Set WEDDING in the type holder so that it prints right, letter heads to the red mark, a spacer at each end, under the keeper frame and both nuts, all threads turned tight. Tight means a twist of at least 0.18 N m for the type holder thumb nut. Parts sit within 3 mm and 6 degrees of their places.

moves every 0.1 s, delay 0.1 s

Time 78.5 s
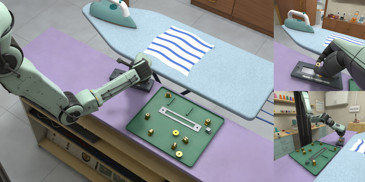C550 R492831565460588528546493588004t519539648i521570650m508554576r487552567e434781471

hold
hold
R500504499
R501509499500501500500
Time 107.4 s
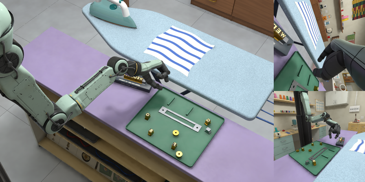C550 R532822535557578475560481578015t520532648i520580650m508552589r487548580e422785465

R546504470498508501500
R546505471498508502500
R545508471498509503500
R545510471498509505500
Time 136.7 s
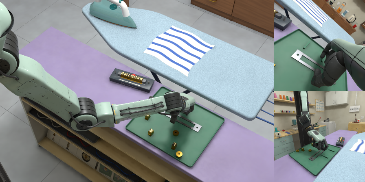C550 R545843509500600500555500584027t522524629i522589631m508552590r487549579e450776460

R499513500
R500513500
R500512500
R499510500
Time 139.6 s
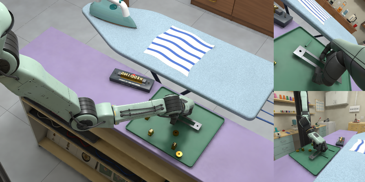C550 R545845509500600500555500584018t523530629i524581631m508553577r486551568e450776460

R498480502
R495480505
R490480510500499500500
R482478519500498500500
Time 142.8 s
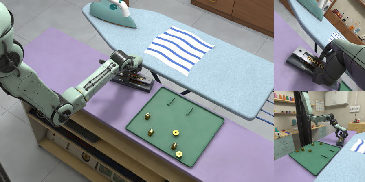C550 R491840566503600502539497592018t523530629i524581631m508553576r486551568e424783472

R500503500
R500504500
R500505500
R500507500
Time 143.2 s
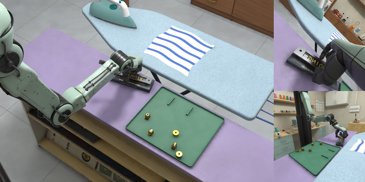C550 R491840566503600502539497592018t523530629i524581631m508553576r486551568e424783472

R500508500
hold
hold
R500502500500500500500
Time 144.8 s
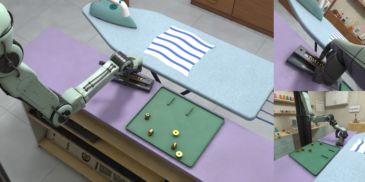C550 R491841566503600503539496592017t523532627i523581631m508554576r486552567e424784472

hold
R500505500
R500502499500499500500
R501499499500498500500
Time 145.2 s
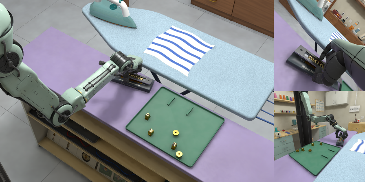C550 R491841566503600503539496592017t522532628i523581631m508554576r486552567e424784471

hold
hold
R500501499
R500503499
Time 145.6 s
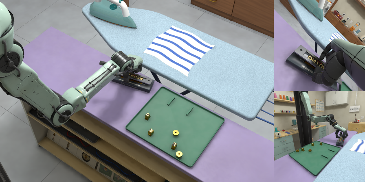C550 R491840566503600503538496593018t523531629i523581631m508554576r486552567e424784471

R500504500
R500505500
R500507499
R500508499
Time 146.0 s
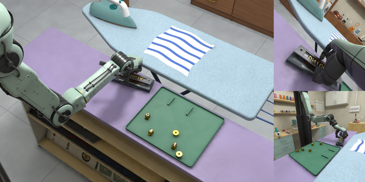C550 R491841566503600503538496593017t523531628i523581631m508554576r486552567e424784472

R500508499
hold
R500505499500500500500
hold
R500504500
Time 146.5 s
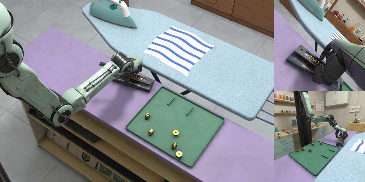C550 R491842566503600504538495593018t523531628i523581631m508554576r486552567e424784471

R499502500500499500500
R499500501
R500500502500499500500
hold
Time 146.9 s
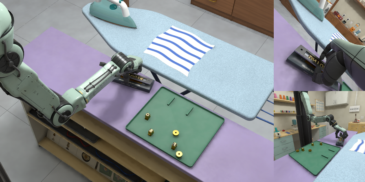C550 R491841566503600504536495593018t523531629i523581631m508554576r486552567e424784471

R499502500
hold
R500503500
R501504500
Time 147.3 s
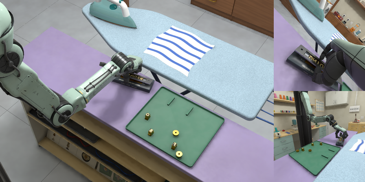C550 R491841566503600504536495593018t523531629i523581631m508554576r486552567e424784471

R500504500
R500505499i502489494
R500506500
R500506500
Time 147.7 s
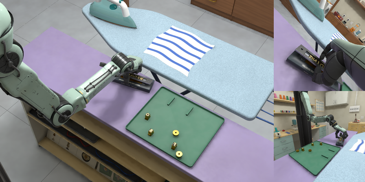C550 R491842566503600504536495593018t523531629i523581631m508554576r486552567e424784471

hold
Rt500505498i501493499
R499500498t500506498
Ri501493498
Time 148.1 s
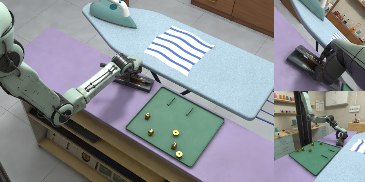C550 R491843567503600504536495593011t523536628i523577630m508554576r486552567e424784472

R500501499t500506498i501491497
Ri502490496
Rt501506498i502490496
hold
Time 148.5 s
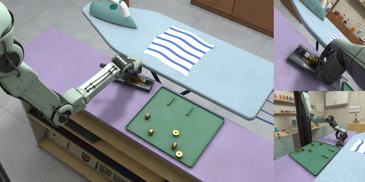C550 R491844567503600504536495593009t523537628i524576631m508554576r486552567e424784472

hold
hold
Rt500505499i501492496
R500501499
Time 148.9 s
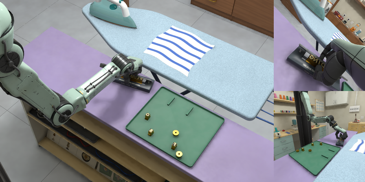C550 R491844567503600504536495593009t523537628i524576631m508554575r486552567e424784472

R500502499t500504499i501493496
hold
Rt500503499
R500500500i501493497
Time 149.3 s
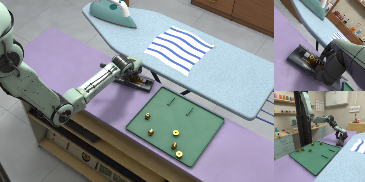C550 R491844567503600504536495593009t523537628i524576631m508554575r486552567e424783472

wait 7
Rt500503500i501494497
hold
hold
hold
hold
hold
hold
Rt500502499
hold
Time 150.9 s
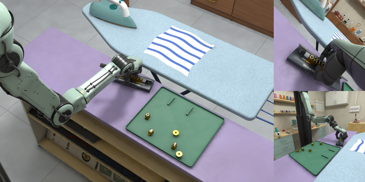C550 R491844567503600504536495593010t523537629i524576631m508554575r486552567e424783472

hold
hold
Rt500503499
hold
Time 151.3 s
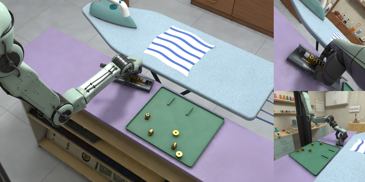C550 R491844567503600504536495593010t523536628i524576631m508554575r486552567e424783472

hold
hold
Ri501494496
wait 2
Rt500504499i501493496
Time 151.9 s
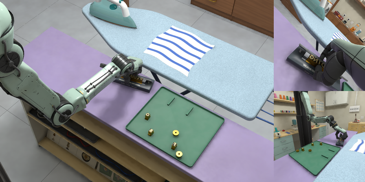C550 R491844567503600504536495593010t523536628i524576630m508554575r486552567e424783472

Rt500505499i501492496
hold
hold
hold
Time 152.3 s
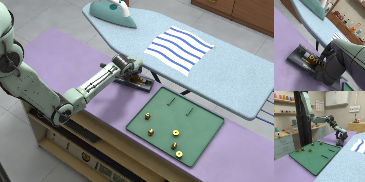C550 R491844567503600504536495593010t523537629i524576630m508554575r486552567e424783472

hold
hold
hold
hold
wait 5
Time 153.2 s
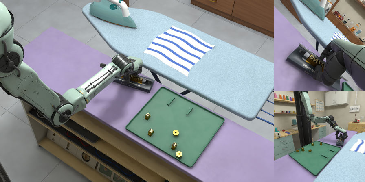C550 R491844567503600504536495593009t523537629i524576630m508554575r486552567e424783472

Rt501504499
hold
hold
hold
Rt500504499
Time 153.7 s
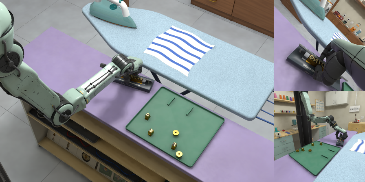C550 R491844567503600504536495593009t523536629i524576630m508554575r486552567e424783472

hold
hold
hold
hold
Ri501493496
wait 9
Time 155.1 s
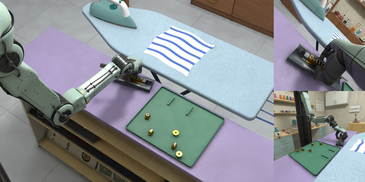C550 R491844567503600504536495593010t523536629i524576630m508554575r486552567e424783472

hold
hold
hold
hold
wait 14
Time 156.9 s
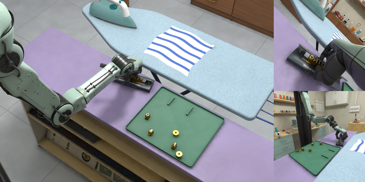C550 R491844567503600504536495593009t523536629i524575630m508554575r486552567e424783472

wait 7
Rt500503499i501494497
Rt500501500i500497499
Rt500499500i500501500
hold
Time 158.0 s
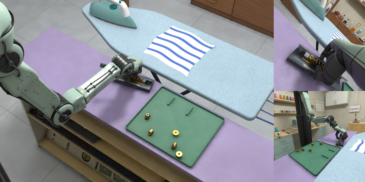C550 R491844567503600504536495593010t523536629i523576630m508554575r486552567e424783472

Rt500499500
Rt500499500i500500499
Rt500497500i500502499
Rt500493501i499506499m500499503r500499502
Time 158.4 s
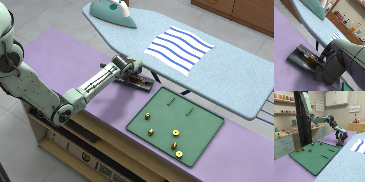C550 R491844567503600504536495593013t523534629i523578630m508554575r486552567e424783472

Rt500491502i499511500m500498508r501497507
Rt500492500m500498509r501497508
Rt499495499m500499509r501498508
Rm500500507r500499506
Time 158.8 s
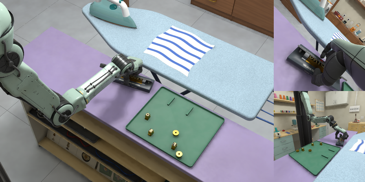C550 R491844567503600504536495593027t523524630i522589630m508552585r487549575e424783472

hold
Rm500501504
Rr500500501
Rm500500503
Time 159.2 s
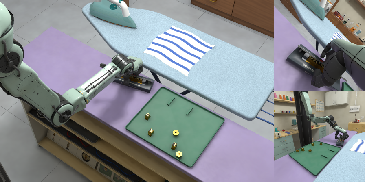C550 R491844567503600504536495593028t522524629i522589630m508553590r487548579e424783472

hold
Rm499500501
R500496499m499500499
R501491498
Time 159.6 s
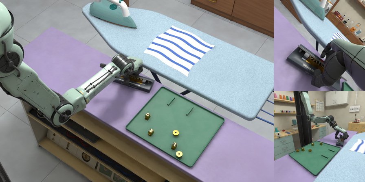C550 R491843567503600504536495593028t522524629i522589630m507553592r487548580e424784471

R501489497m500500498
R500488495
R499490492m501500499
R500493490
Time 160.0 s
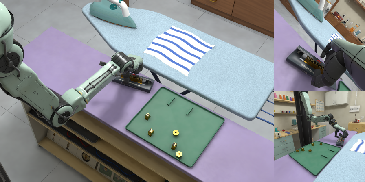C550 R491838564504600504536495593028t522524629i522589630m507553590r487548580e423784470

R499497489
R498499490
R498501492
R498503494
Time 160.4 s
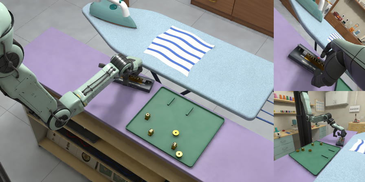C550 R490838560503600504536495593028t522524629i522589630m508553590r487548580e421785467

R499503495
R499502495
R498502496
R498502496i499499500
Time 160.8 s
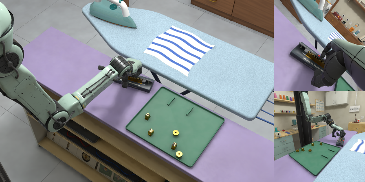C550 R490838558503600504536495593029t522524629i522590630m508553590r487548580e420786465

R498503495
R498503495
R498503496i500499501
R499502497
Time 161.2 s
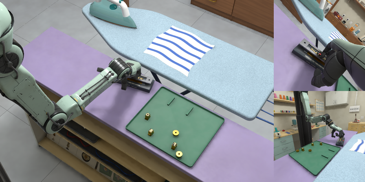C550 R489839556503600504536495593028t522524629i522589630m508553590r487548580e419786464

R499504496i500499501
R498505496
hold
hold
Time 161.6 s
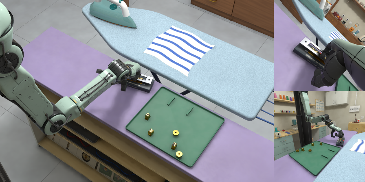C550 R488840555504600505536494593028t522524629i522588630m508553590r487548580e418786463

R500503499
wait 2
R500502499500500500500
R500500499501500500500
R500500501503500499500i499501501
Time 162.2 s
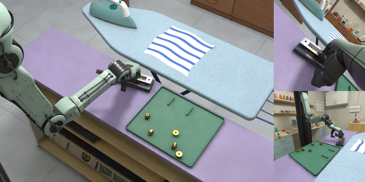C550 R488840555504600506536493593028t522524629i522588630m508553590r487548580e417787462

R500500502505500498500
R501501503506500497500
R502502505506500497500
R502503504505500498500i500501500
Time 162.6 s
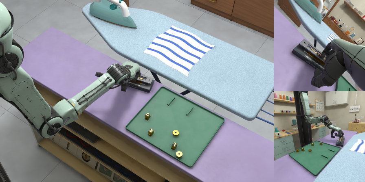C550 R489840556508599514536484592028t522524629i522588631m508553590r487548580e415787460

R502503503504500498500
R501503502503500499500
R500503502i499502500
R500503500
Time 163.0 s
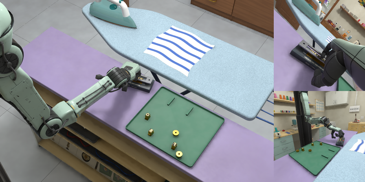C550 R489840557509598519535479591028t522524629i522588630m508553590r487548580e415787459

hold
R499501499
hold
R499500498i500499500
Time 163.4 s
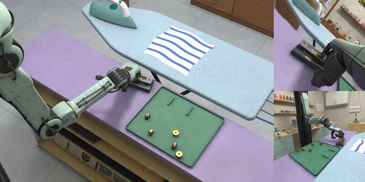C550 R489841557509598518535480591029t522524629i522591631m508553590r487548580e414787459

hold
R500501499i500498500
hold
Ri500498499
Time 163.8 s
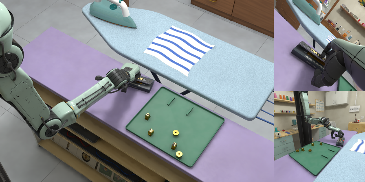C550 R489841557509598518535480591028t522524629i522589631m508553590r487548580e414788459

hold
R500499500
R500493500
R500486500
R500483500
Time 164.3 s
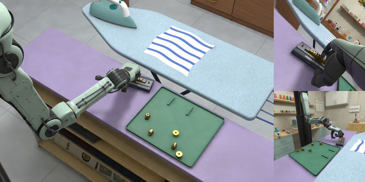C550 R489839557509598518535480591028t522524629i522588630m508553590r487548580e414788459

R500484500
R500490500
hold
hold
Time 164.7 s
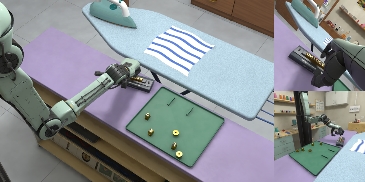C550 R489834557509598518535480591028t522524629i522588630m508553590r487548580e414788459

Ri500500501
Rt500499503i499503505
Rt501492512i498513514
Rt502478519i497526518
Rt500468515i499527513
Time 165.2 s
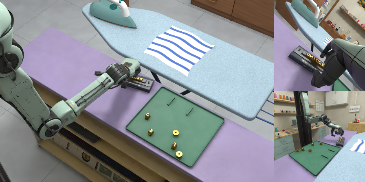C550 R489834557509598518535480591045t523514642i519604645m508553590r487548580e414788459

Rt498473506i500520504
Rt497485499i501510499
hold
hold
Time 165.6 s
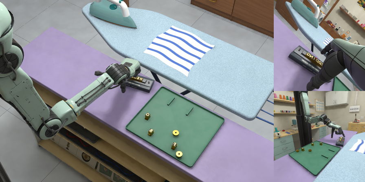C550 R489834557509598518535480591082t521488648i520624649m508553590r487548580e414788459

R506495491500501499500t499505501i500499500
R513490482501503497500t499509501i500496501
R519485473502504496500t499511501i500493501
R524482467502504495500t500511500i500491501
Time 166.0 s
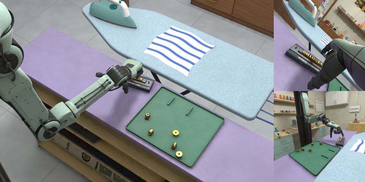C550 R494830549513597519538477590072t520496649i520621649m508553590r487548580e412788456

R528482464502504495500t500511500i500490501
R530486462501505495500t500511500i500490500
R531489461500505496500t500511500i500490500
R531491460500505497500t500511500i500489500
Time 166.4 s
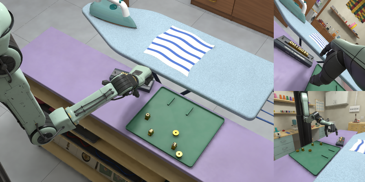C550 R507823533522595521542472586051t520510649i520607650m508553590r487548580e411788453

R532496460499506497500t500511500i500489500
R532499460497506498500t500510500i500489500
R533501460497505500500t500509500i500489500
R533504460496505503500t500508500i500489500
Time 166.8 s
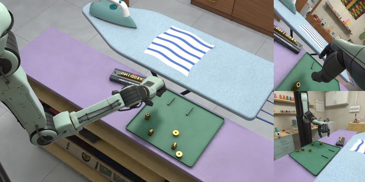C550 R521822514525595517548472583032t520522649i520593650m508553590r487548580e415788452

R533507461495505506500t500499500i500498500
R533510462494505508500t500505499i500493499m500500498r500500498
R534513462493505511500t499500500i500498500m499500500r500501500
R532515464492505513500t500501500i500499500r500500501
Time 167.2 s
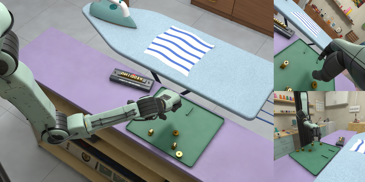C550 R535827496514599508557485581023t520527648i520586650m508553589r487548579e430785452

R526516471493504512500t500505499i500494499m500500499r500500499
R519518479495503509500t500501500i499499500m500500501r500500501
R510519489497502504500t500503500i500497500m501500500r500500499
R503519496498501501500t501508499i501493499m500500498r500500498
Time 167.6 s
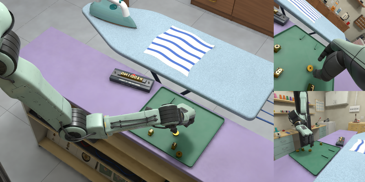C550 R544835486500600501561499579021t519528648i520584650m508552589r487549579e443780451

R499512500t500499500i500501500m500500501r500500501
R500503501r500500501
R500500500i499505501m500500502
hold
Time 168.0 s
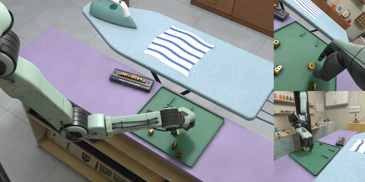C550 R543838486500600500561500579021t519528648i520585650m508552590r487549580e443780451

hold
R498505501
R496510502
R495512503
